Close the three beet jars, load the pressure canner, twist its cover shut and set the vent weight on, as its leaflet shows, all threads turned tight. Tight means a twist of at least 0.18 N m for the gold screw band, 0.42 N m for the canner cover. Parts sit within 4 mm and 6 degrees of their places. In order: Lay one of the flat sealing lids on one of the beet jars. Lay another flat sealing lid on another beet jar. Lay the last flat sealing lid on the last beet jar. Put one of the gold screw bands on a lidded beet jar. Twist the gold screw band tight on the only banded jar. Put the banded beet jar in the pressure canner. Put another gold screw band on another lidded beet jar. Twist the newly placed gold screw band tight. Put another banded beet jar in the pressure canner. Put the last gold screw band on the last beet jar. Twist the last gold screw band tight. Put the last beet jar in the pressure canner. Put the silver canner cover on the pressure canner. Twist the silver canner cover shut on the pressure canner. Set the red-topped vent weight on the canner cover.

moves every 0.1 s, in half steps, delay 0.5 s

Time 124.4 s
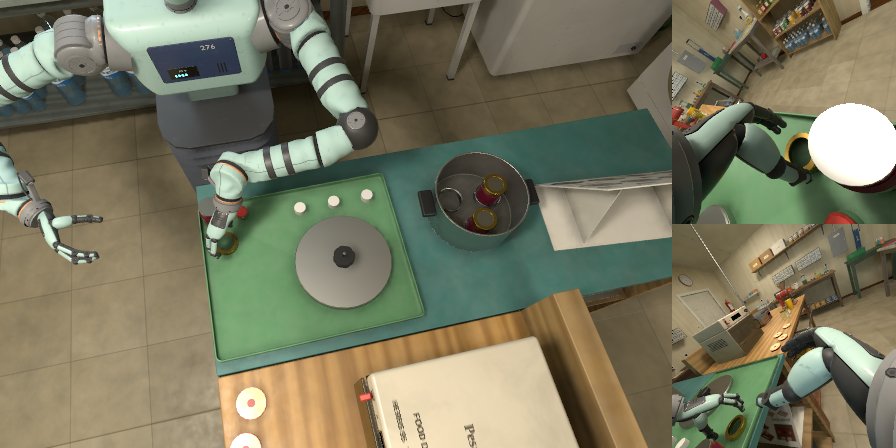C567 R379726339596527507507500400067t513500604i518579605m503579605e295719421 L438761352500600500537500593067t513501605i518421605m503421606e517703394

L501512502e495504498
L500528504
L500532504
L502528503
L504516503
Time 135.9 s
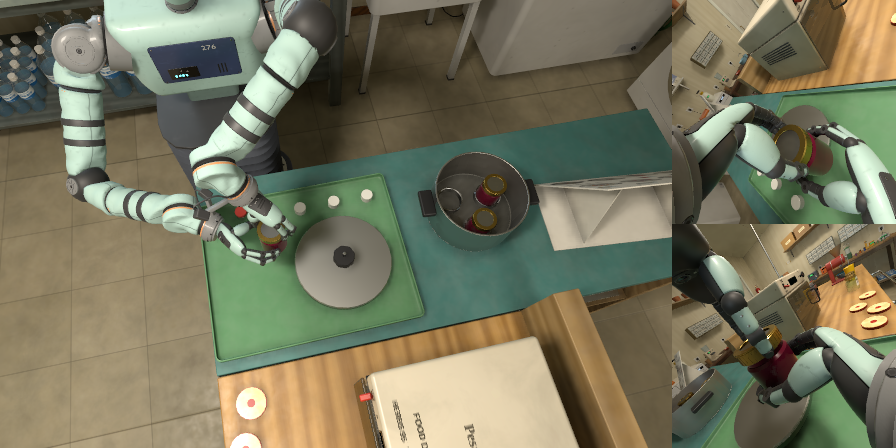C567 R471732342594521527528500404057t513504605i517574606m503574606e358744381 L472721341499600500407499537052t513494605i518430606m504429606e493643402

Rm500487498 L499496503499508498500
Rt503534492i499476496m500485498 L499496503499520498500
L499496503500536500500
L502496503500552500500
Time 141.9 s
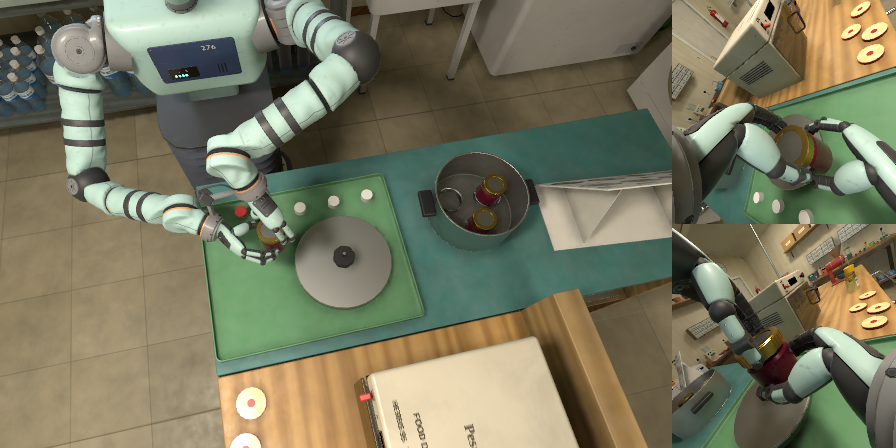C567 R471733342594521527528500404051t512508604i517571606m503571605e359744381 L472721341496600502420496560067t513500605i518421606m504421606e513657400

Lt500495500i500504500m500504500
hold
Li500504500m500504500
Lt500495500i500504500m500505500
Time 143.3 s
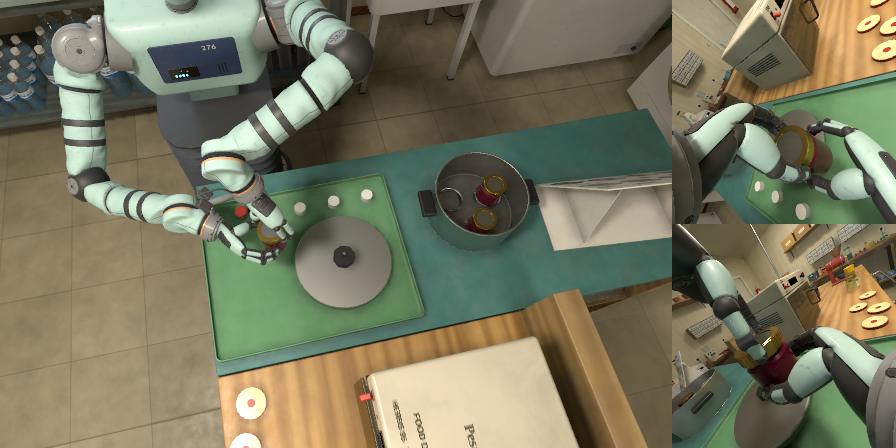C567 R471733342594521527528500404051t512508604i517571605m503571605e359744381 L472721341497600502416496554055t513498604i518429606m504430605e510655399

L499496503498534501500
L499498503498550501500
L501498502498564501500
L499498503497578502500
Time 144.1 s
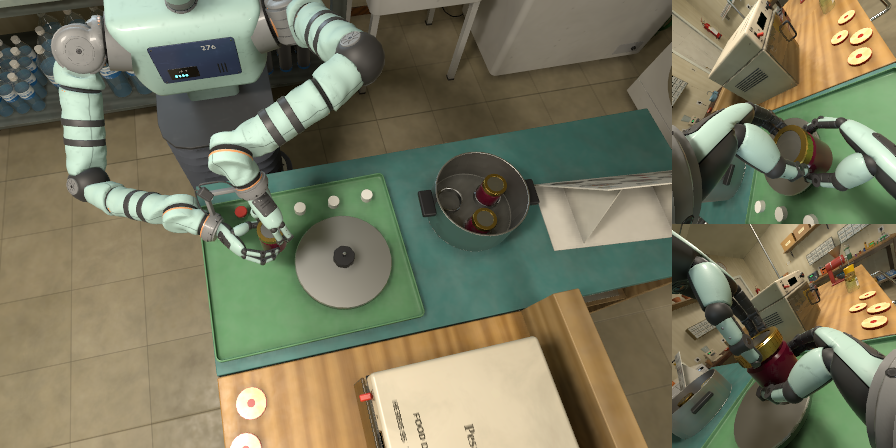C567 R471733342594521527528500404051t513508604i517571605m503571605e359744381 L472721341497600503432496573051t513494605i518430605m503431605e516659401

L497496504496608505500
L499496503496608505500
L498498501496600505500
L497498502497586504500
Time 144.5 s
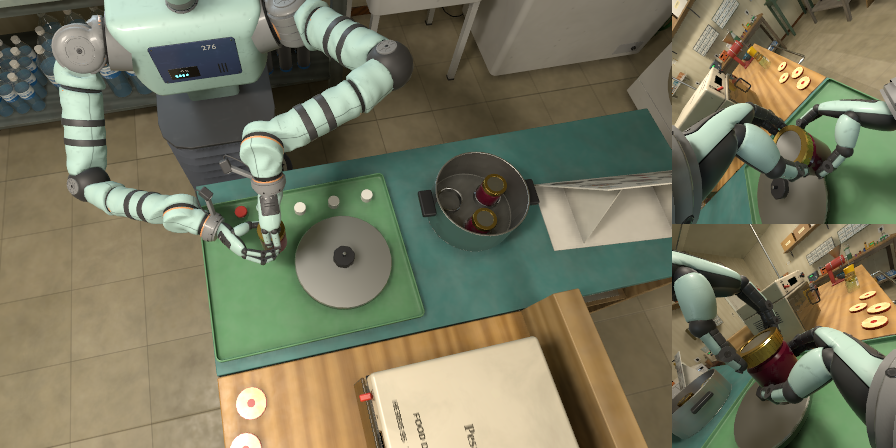C567 R471733342594521527528500404051t512508604i517571605m503571605e359744381 L472721341498600503492497600051t513494605i518431605m503431605e532670407

L495496503499572503500
L495496503499556503500
L496498505499540503500t495474496m502509498
L496498505501528502500
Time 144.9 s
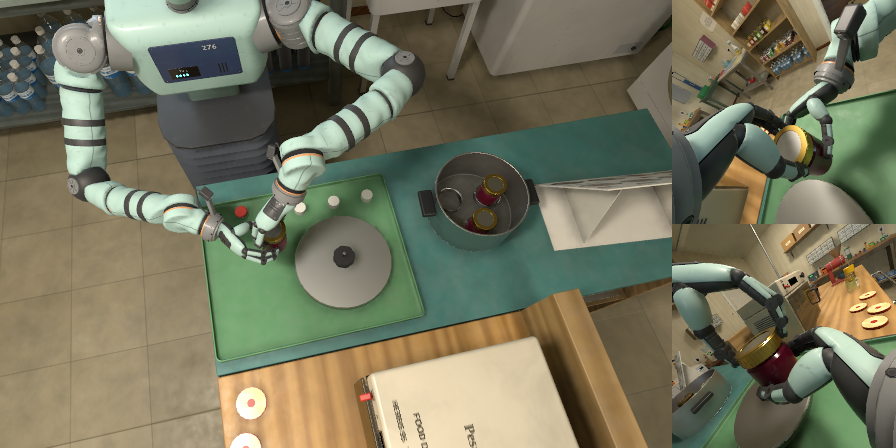C567 R471733342594521527528500404051t513508604i517571605m503571605e359744381 L472721342498600502568500573051t513494605i518431605m503431605e539682411

Ri500479497m500489499 L496496505500518500500t490474496
L496496505500510500500
Lt488474496i501516498
hold
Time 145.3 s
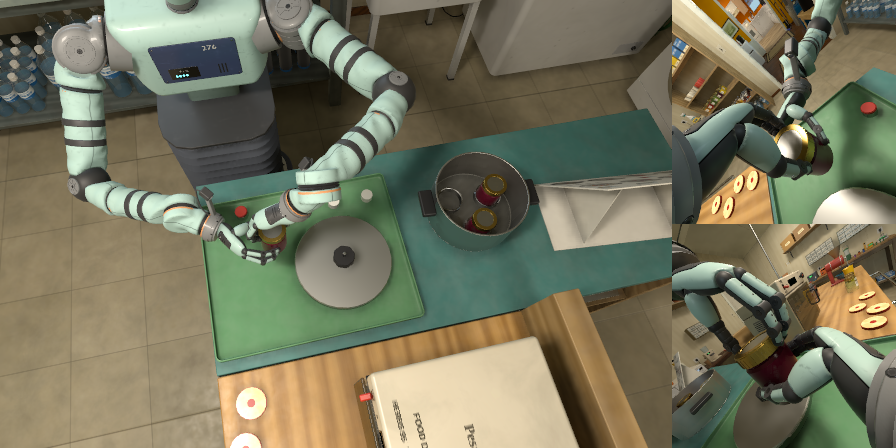C567 R471733341594521527527500404051t513507604i517570605m503571605e359745382 L472721341497600502596502527050t518494605i517431605m502432605e534689406

Lt488474495
hold
Lt488473495m502509498
L496498505
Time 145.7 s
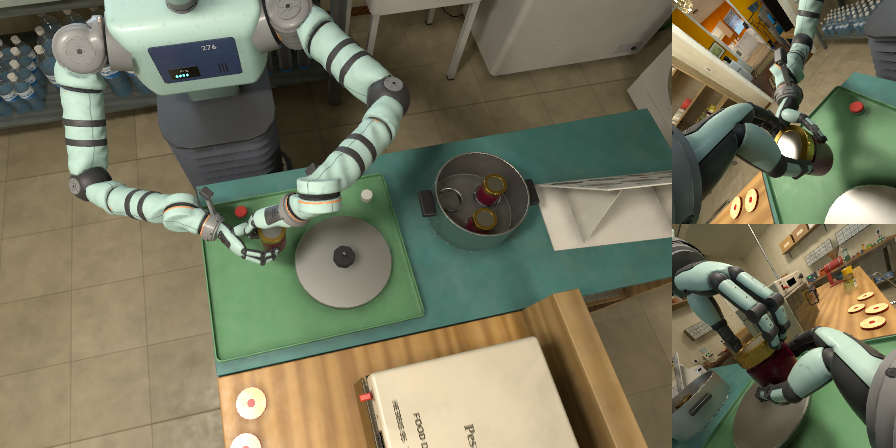C567 R471733341594521526527500404051t513507605i517570605m503570605e359745382 L472721342497600502599503514050t519494605i516431605m503432605e532690404

Rt501536491i501479496 Lt487473495
hold
hold
Rt500521497i500488499m501494499
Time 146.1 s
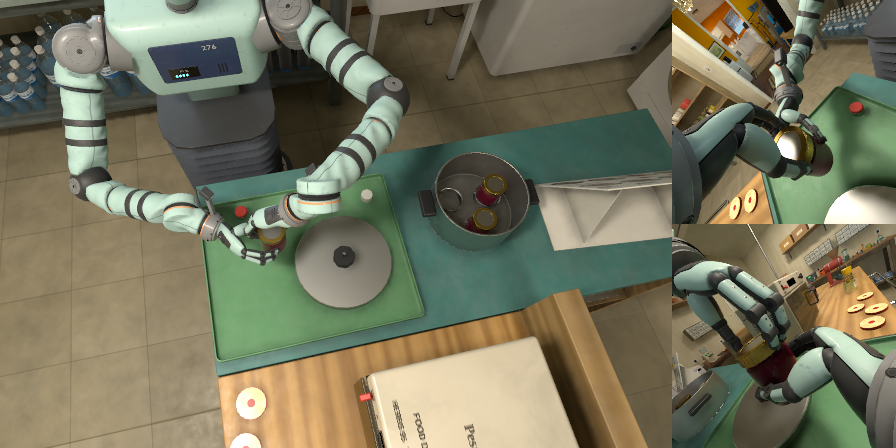C567 R471733341594521526526500404051t514507605i517570605m503570605e359745382 L471721342497600502599503514050t517494605i517431605m503432605e532690403

Rt500502500i500499500m500499500
Rt500499500i500501500m500501500
Rt500498500i500501500m500501500
Rt500498500i500501501m500502500 Lt498476496i500515498m501513497
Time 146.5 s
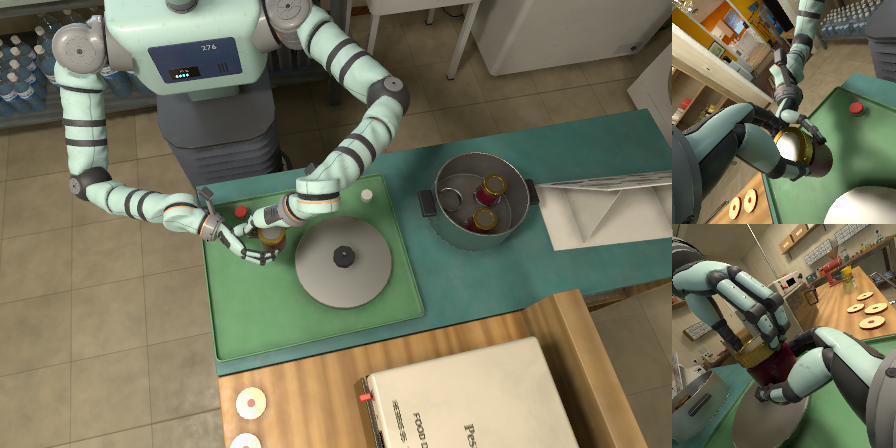C567 R471733341594521526526500403051t514507605i517570605m502570605e359745382 L471721342497600502599503514050t515494604i517432605m503432605e532690404

Rt500498500i500501501m500502500 Lt504476497
Rt500492499i500507500m500508500 L497494502t507476497
Rt499494500i501509500m501510500 Lt508475498i499513498m499513497
Rt499496500m501507500
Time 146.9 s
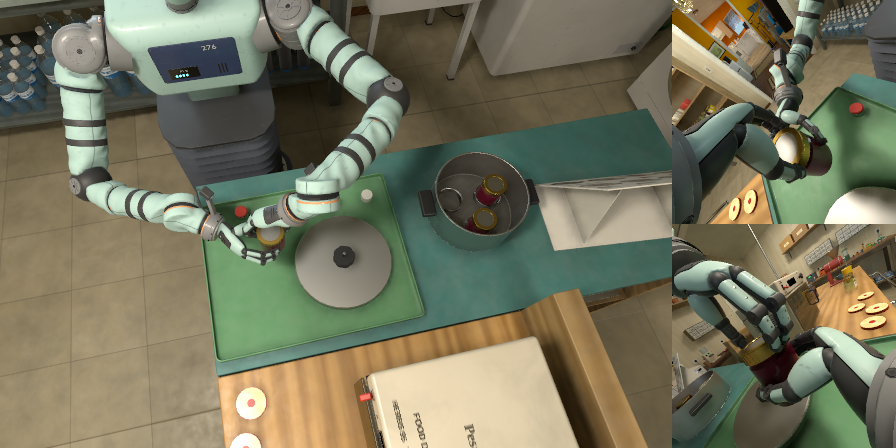C567 R471732341594521526527500404053t514506605i517572605m502571605e359745382 L471722342497600502599503514050t507493604i518432605m504429605e532690403

Rt499500500i501501500m501502500 Lt507475497
R491494500i500496500m500498500 L507496505500496500500t507474497
R475492496i500495500m500497500 L525496511499490498500
R454488491t500501500 L548494521497480499500
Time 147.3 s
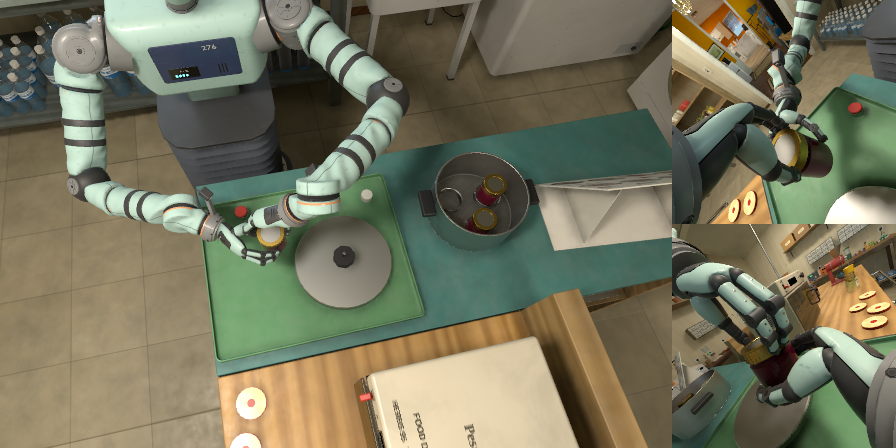C567 R471732342594521527528500404060t514503604i517576606m502575605e359744381 L471722342497600502599503513050t503494603i519433605m506429605e532690403

R430482489 L574492530498470501500t505473497i498514498m499511498e556486563
R412480490 L592494538500464500500
R400482494500500500500 L599494541501460497500t505473496
R395488501501504502500 L600494540501458497500
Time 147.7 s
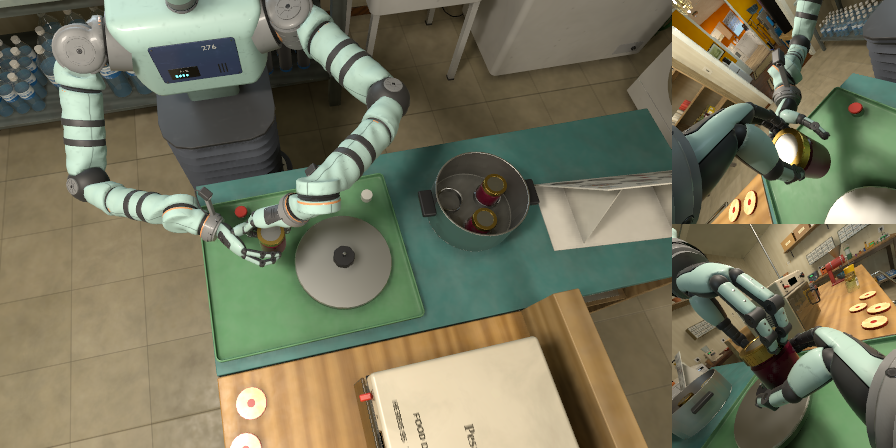C567 R470732341594521527528500404069t513499604i518581606m503581605e358744381 L472722342497600502599503514050t508494604i519433605m505430605e533690404

R394490507499508503500 L602494539499458498500
R394492511499510503500 L602494539500460500500
R396492515499510503500 L602494539502460499500
R396492515499512503500 L602494539501458497500
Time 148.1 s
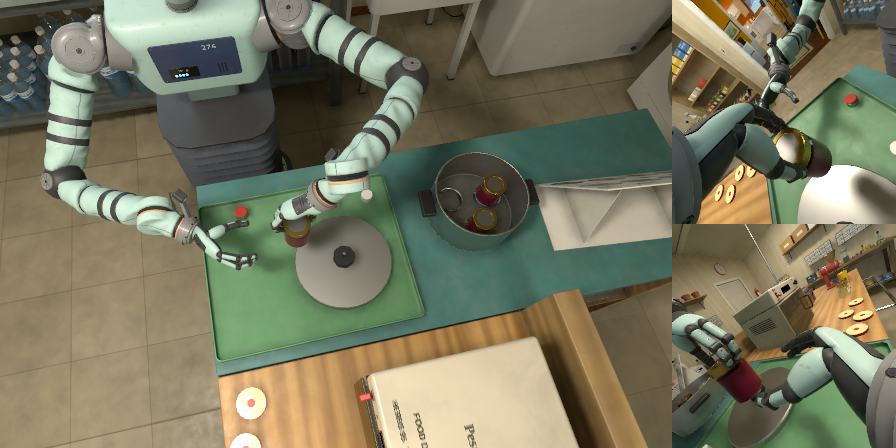C567 R456729338594521527528500404066t513500604i518578606m503579605e344738381 L487721348496600500594503534051t511494604i518432605m504430605e544688418

R395492513499512503500 L602494539501458497500
R397494512499510503500 L602494539501458497500
R401494512501510502500 L604494538501458497500
R417494512501508502500 L604494538501458497500
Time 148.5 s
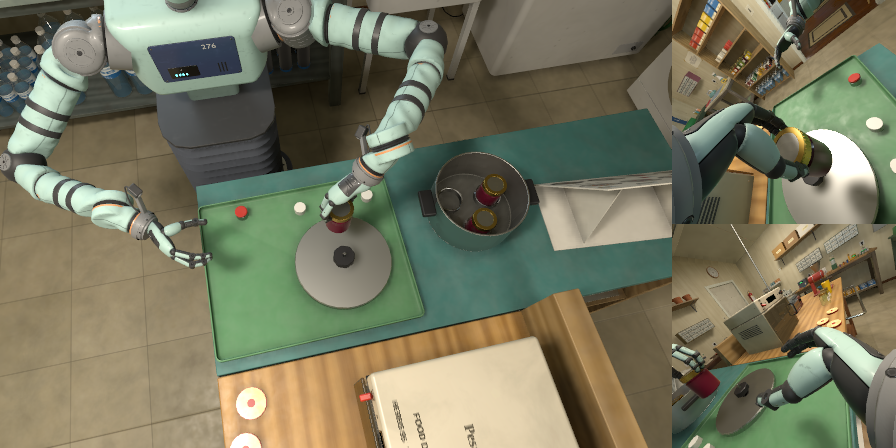C567 R433728339595523521522500402066t513500604i518578606m503579605e323732388 L510721356497600499578503562050t513494605i517432605m504430605e554683438

R442494507501506502500 L602494539501458497500
R466496505501504502500 L602496539501460497500
R486498503 L604496538501460497500
L601496537501458497500
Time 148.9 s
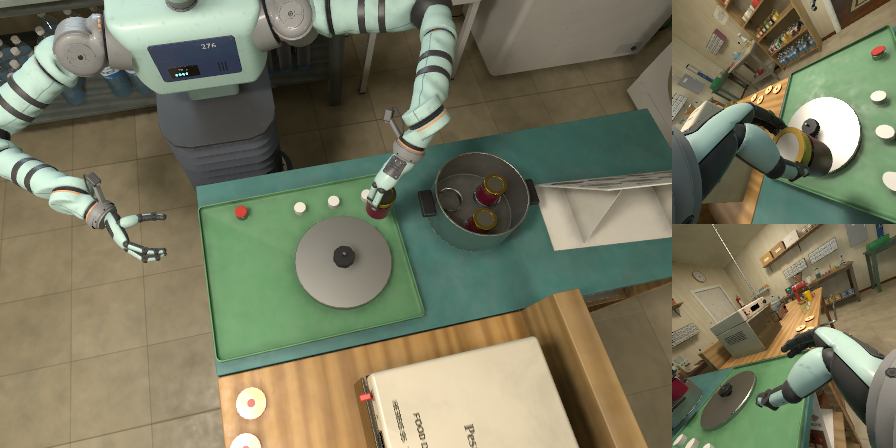C567 R410727341596526512513500401066t513500604i518578606m503579605e305720401 L534721365499600499554502584050t513494605i517432605m503430605e556677456

L594504537501456497500
L577520530501458497500
L550540520502468499500
L526552510500480500500
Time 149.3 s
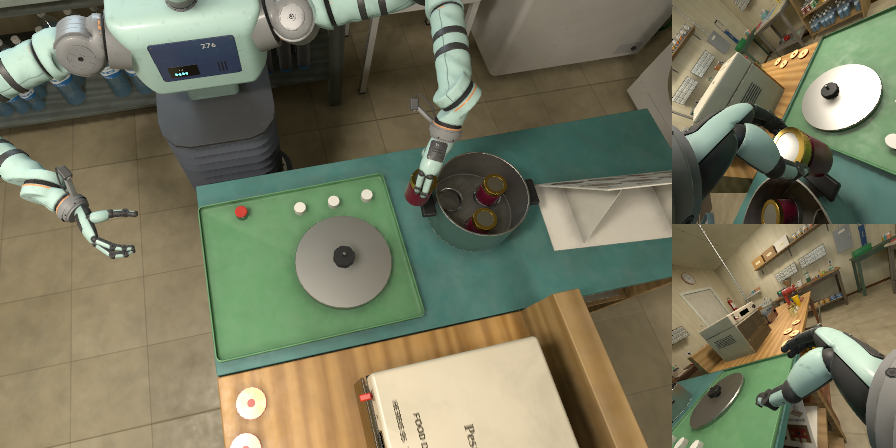C567 R397726342596527508508501400066t513500604i518578606m503579605e297704408 L557721373500600499525501597050t513494605i517432605m503430605e554671467

L508560507499490498500
L499558503
L497548502
L497530502
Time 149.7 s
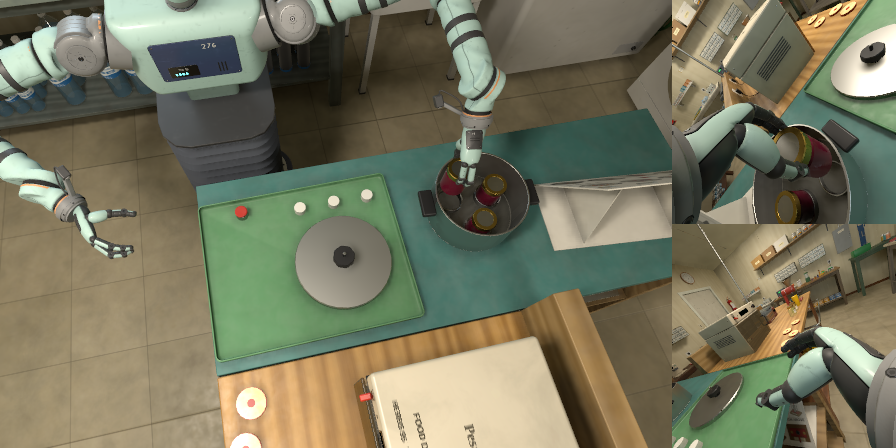C567 R396726342596527508508501400066t513500604i518578606m503579605e297702408 L578723380501600500492501600050t513494605i517432605m503430605e553668472

L497510502
hold
hold
hold
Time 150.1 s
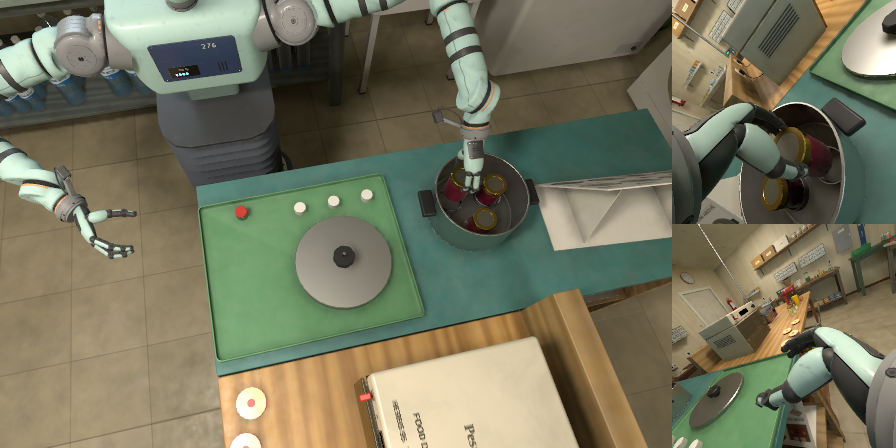C567 R396726342596527508508501400066t513500604i518578606m503579605e297702408 L582737382501600500483501598050t513494605i517432605m503430605e554671470

hold
Lt500474496
L498494501
hold
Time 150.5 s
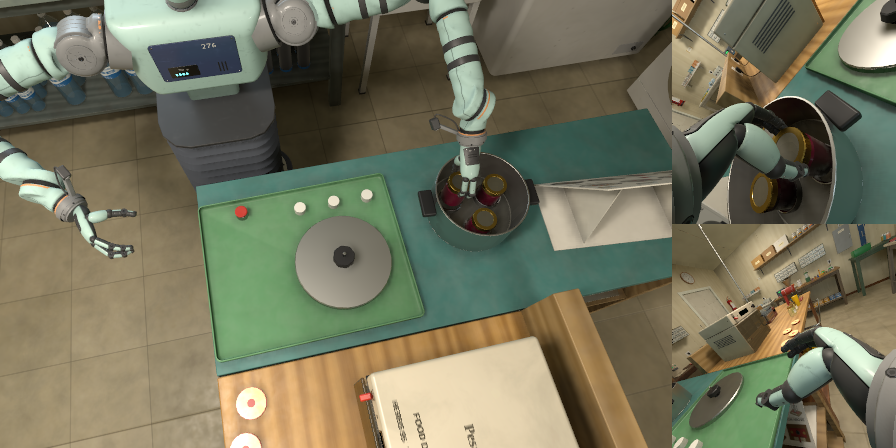C567 R396726342596527508508501400066t513500604i518578606m503579605e297702408 L582742382502600500483501598050t513494605i517432605m503430605e555672470

hold
L497504504
L497518504502500499500t501478497i500513498m500510498
L499526503t501480498i500511499m500509498
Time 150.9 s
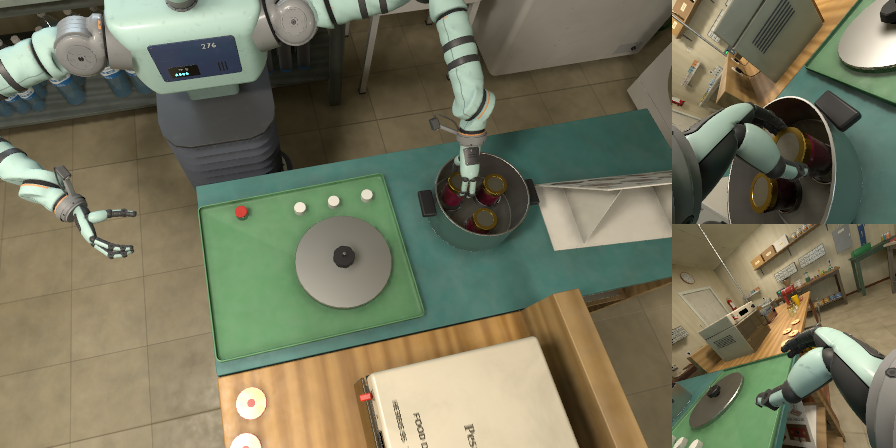C567 R396726342596527508508501400066t513500604i518578606m503579605e297702408 L582742382502600500483501598050t513494605i517432605m503430605e555673469

L499528503t501482498i500510499
L497524502t501483499i500509499m501508498
L497518504t501484499i500508499
L497508504t501485499
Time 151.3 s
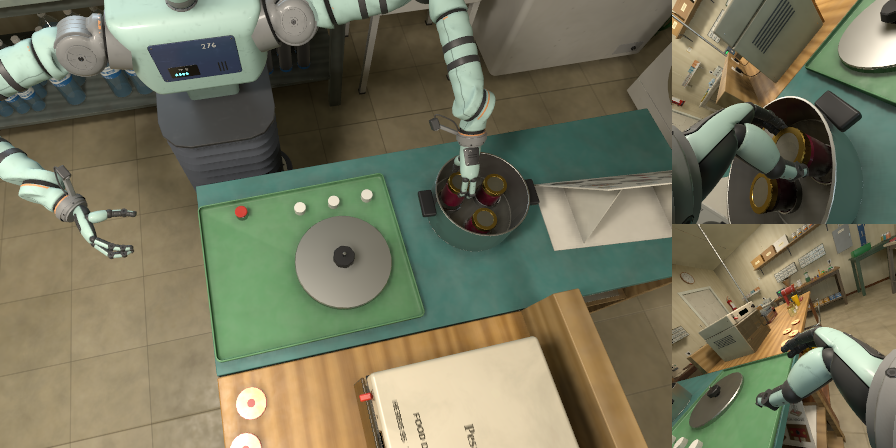C567 R396726342596527508508501400066t513500604i518578606m503579605e297702408 L582742382501600500483501598050t512494605i517432605m503430605e555673469

Li499507499m500507499
L498496501t501485499
hold
hold
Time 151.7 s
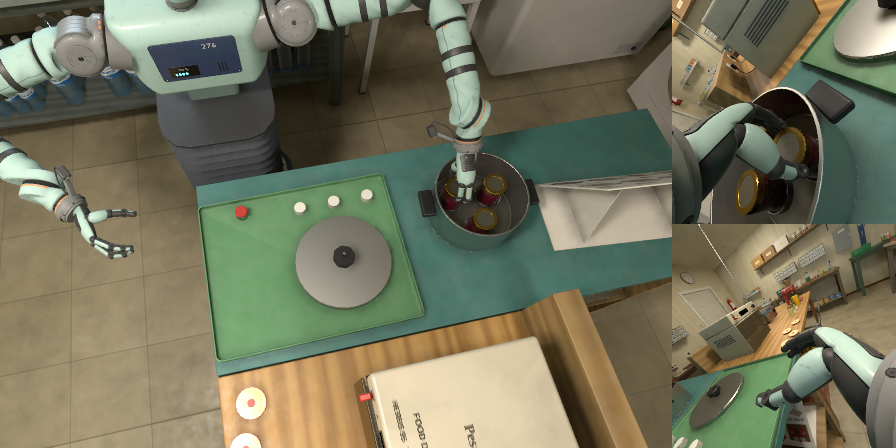C567 R396726342596527508508501400066t513500604i518578606m503579605e297702408 L582749382502600500483500599051t512495604i518432606m503430605e556676468

Lt500489500i500505500m500505499
Lt500496500i500502500m500502500
Lt500501500i500499500m500499500
Lt500501500i500499500m500499500
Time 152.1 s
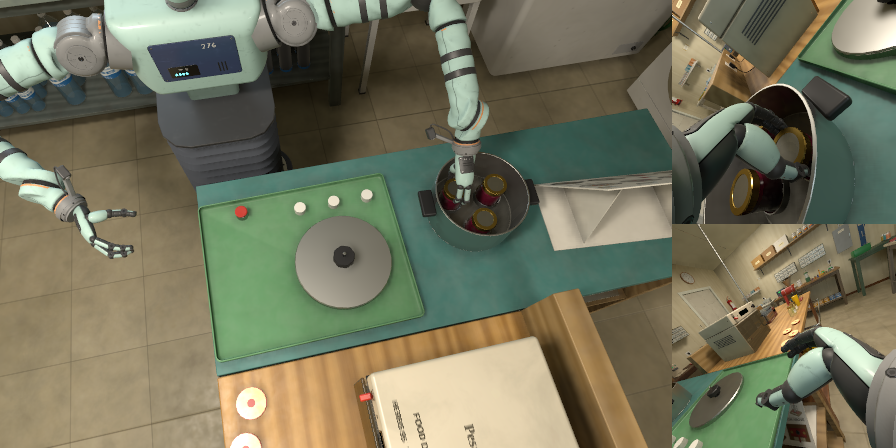C567 R396726342596527508508501400066t513500604i518578606m503579605e297702408 L582751382502600500483500598051t513495604i517431605m504430605e556676467

Lt500502500i500498500m500498500
Lt500502500i500498500m500497500
Lt500505500i500493500m500493500
Li500492500
Lt500502500i500494500
Lt500499500
L498494501
L497476502
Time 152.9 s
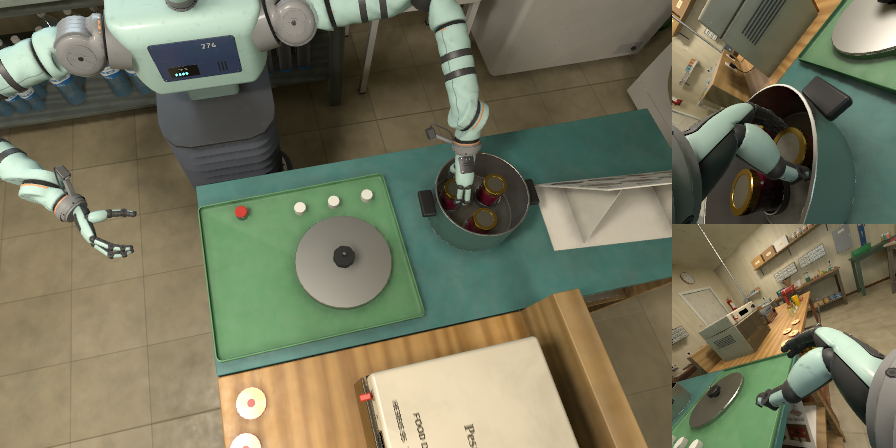C567 R396726342596527508508501400066t513500604i518578606m503579605e297702408 L582751382502600500483500598058t513498604i517429605m504427606e556676467

L492456498500498500500
L469438485500492500500
L444430470500484500500
R497498502 L421448457500480500500
L406472447501482502500
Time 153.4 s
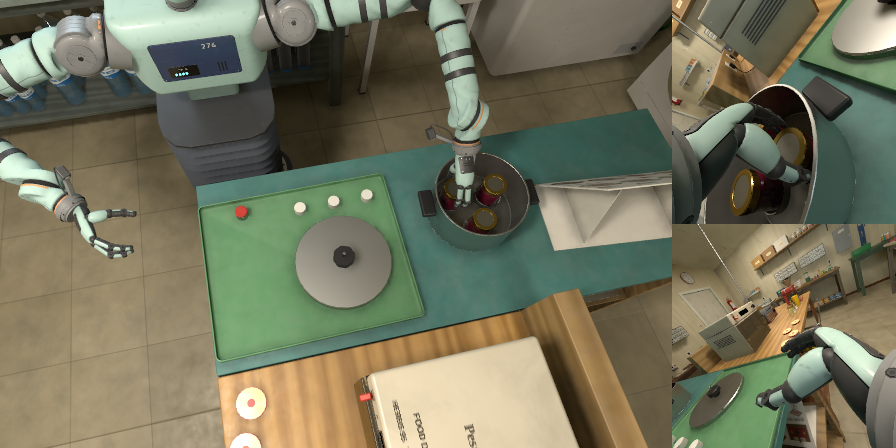C567 R396726342596527508508501400066t513500604i518578606m503579605e297702408 L582751382502600500483500598066t513501604i518422605m504422605e556676467

L400490441499484503500e509528451
L400502441498484501500e508532441
L399506442498484501500e504538426
L398506445498484501500
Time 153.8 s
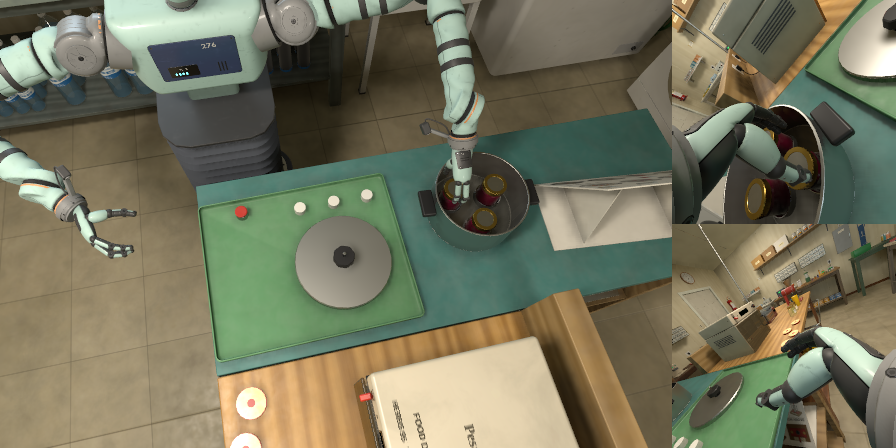C567 R396726342596527508508501400066t513500604i518578606m503579605e297702408 L575739378502600501476500597066t513500604i517422605m504422605e555672469

L398506445498484501500
L398508445498484501500
L400512444498484501500
L403518446501484502500
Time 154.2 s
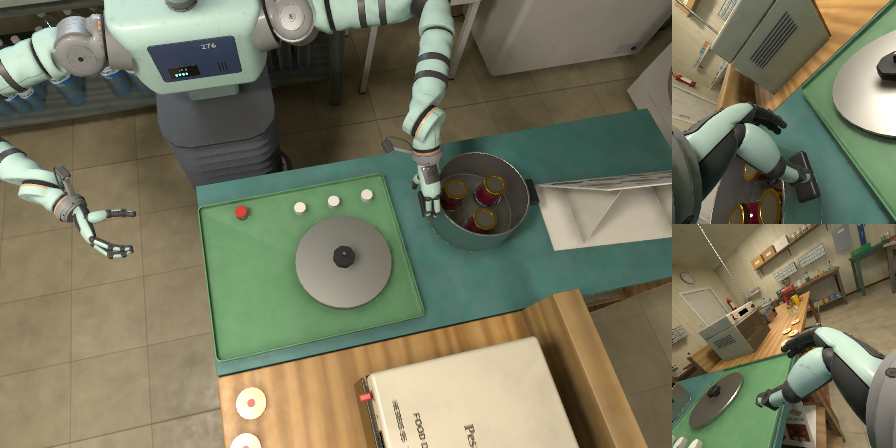C567 R396726342596527508508501400066t513500604i518578606m503579605e297702408 L554736365501600501464500593066t513500604i517422605m504422605e556678459

L420532456500484500500
L438544468498486501500
L465544483498490501500
L486538496
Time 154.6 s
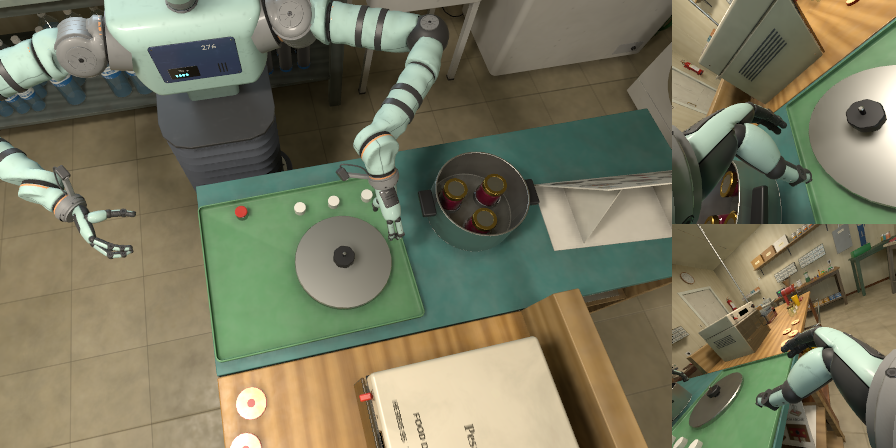C567 R396726342596527508508501400066t513500604i518578606m503579605e297702408 L531739352501600500453500588066t513500604i517422605m504422605e555687439

L497522504
L502506503
hold
hold
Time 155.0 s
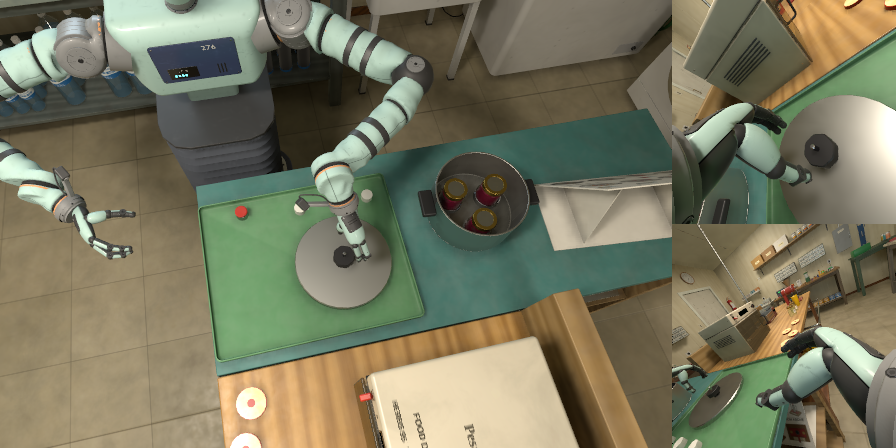C567 R396726342596527508508501400066t513500604i518578606m503579605e297702408 L513746341500600501442500582066t513500604i517422605m504422605e546695420

hold
hold
L502498503
hold
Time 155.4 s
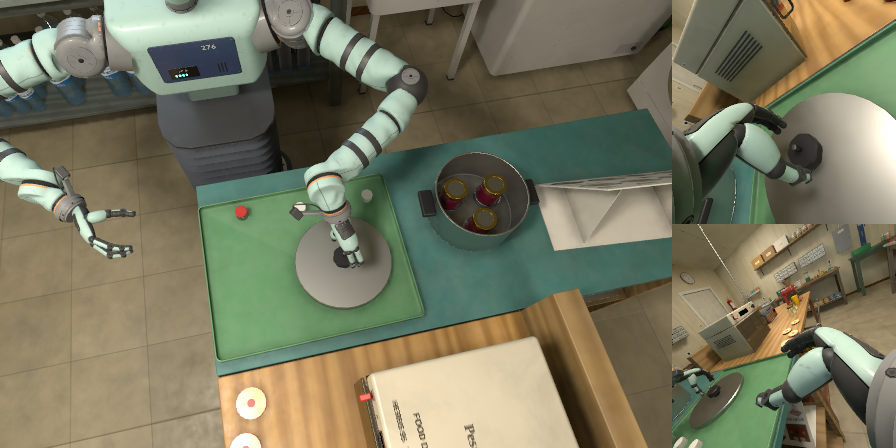C567 R396726342596527508508501400066t513500604i518578606m503579605e297702408 L512752341500600500441500581066t513500604i517422605m504422605e545698418

hold
L501498502
hold
hold
L499514503500498500500
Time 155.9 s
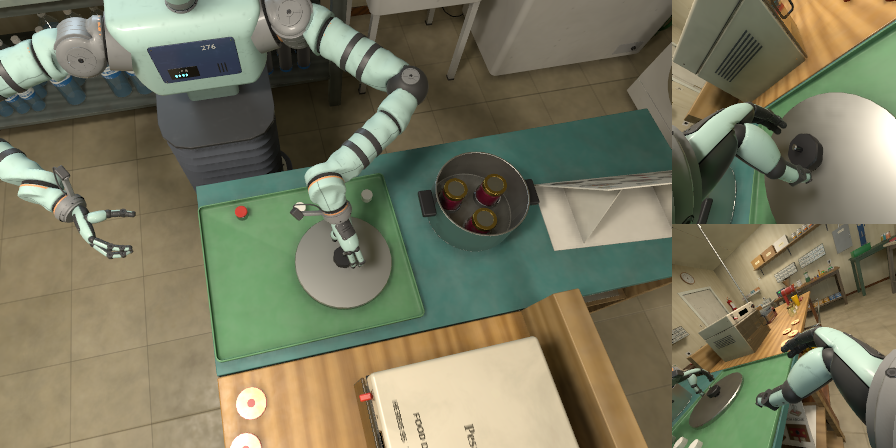C567 R396726342596527508508501400066t513500604i518578606m503579605e297702408 L512752341500600500441500581066t513500604i517422605m504422605e545698418

L501532502
L501538502498498501500
L499534503498498501500
L499518503
L501502502
Le498494497
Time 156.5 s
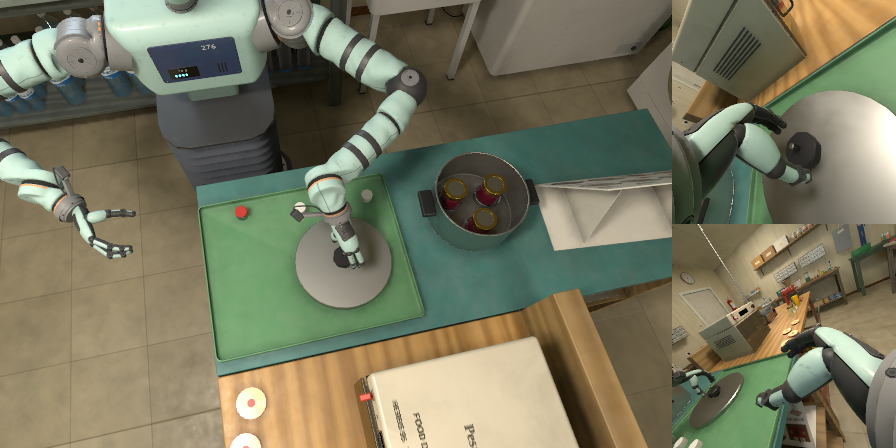C567 R396726342596527508508501400066t513500604i518578606m503579605e297702408 L512755341500600500440500580066t513500604i517422605m504422605e545699418

hold
hold
Lt500497500i500502500m500503500
Lt500495500i500504500m500505500
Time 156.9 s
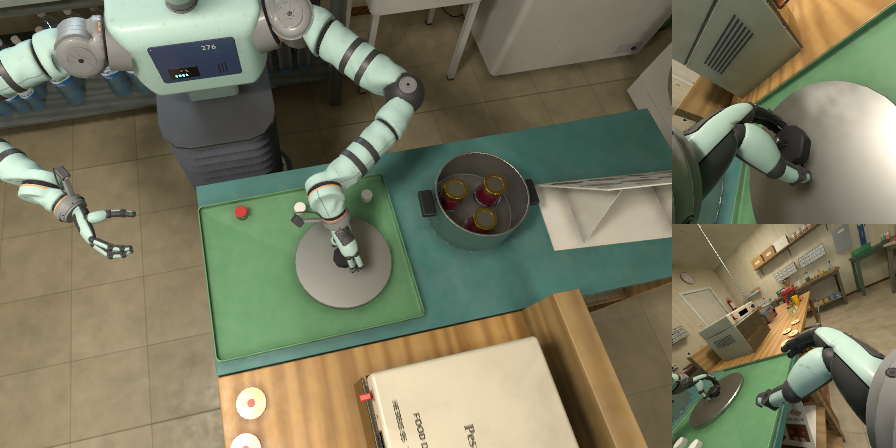C567 R396726342596527508508501400066t513500604i518578606m503579605e297702408 L512761341500600500440500580066t513500604i517422605m504422605e544703418

Lt500495500i500504500
Lt500495500i500504500m500505500
Lt500495500i500504500m500505500
Lt500495500i500505500m500505500
Lt500495500i500505500m500505500
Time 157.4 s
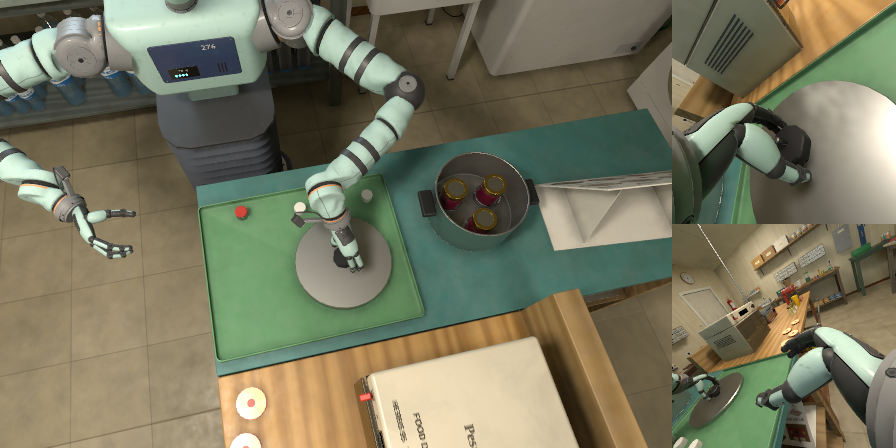C567 R396726342596527508508501400066t513500604i518578606m503579605e297702408 L512761341500600500440500580064t513499604i517422605m504423605e544702418

Lt500501500i500505500m500502500
Lt500494500i500503500m500502499
Lt501480498i500511499m500506499
Lt502467493i500519497m500510498
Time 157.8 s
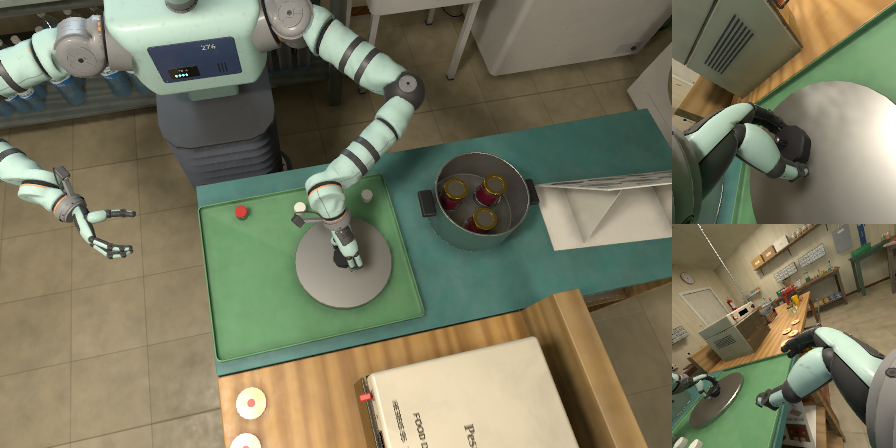C567 R396726342596527508508501400066t513500604i518578606m503579605e297702408 L512761341500600500440500580052t513493604i517428605m504429606e544702418

Lt503465491i500521496m500512497
L501494502t503465490i499523495m500514497
L501478502
L501458502
L505430504
L515404510500496500500
L529398516500484500500
